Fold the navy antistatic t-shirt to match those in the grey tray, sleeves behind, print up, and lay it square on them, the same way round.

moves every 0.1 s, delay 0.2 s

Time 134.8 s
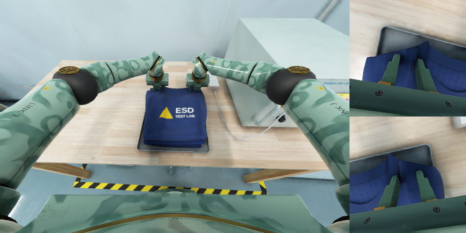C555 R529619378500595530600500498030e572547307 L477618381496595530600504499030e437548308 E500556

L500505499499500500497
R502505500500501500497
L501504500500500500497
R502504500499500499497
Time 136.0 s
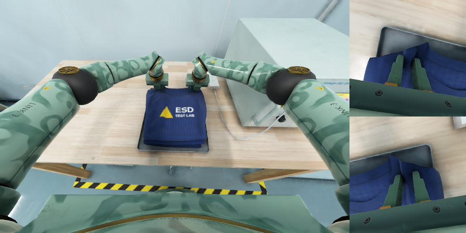C555 R529619378500595531600500499018e572547307 L477618381497595530600503499016e437548308 E500556

L500504499500500500497
R502505500499500500497
L501504500499499500497
R502505500500500499497
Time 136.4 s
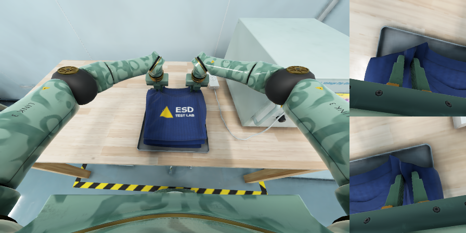C555 R529619378500595530600500498015e572547307 L477618381497595531600504499014e437548308 E500556

R501505500 L502505500
R500505500 L502505500500500500497
R500505500499500500497 L503504500
R499505500 L503504500
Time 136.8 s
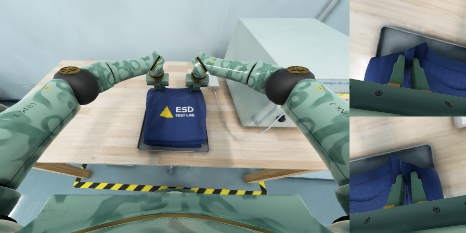C555 R528619378501595531600500498013e571548307 L478618381496595530600504499012e438548308 E500556

R499505500499500499497 L503504500
R498505500 L504504500
R498505500500500500500 L504505500
R498504500500500500497 L504504499
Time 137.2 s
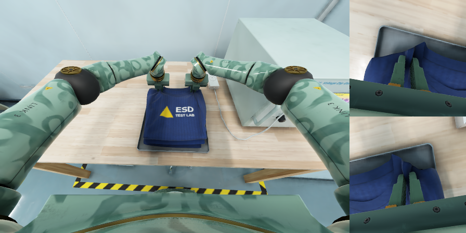C555 R528619378501595530600500498008e570548307 L478618381496595530600504499011e439548308 E500556

R498505500 L504504499
R498505500 L503505500499500499497
R497504499 L504504500499501499508
R497505500 L504504500500500499497
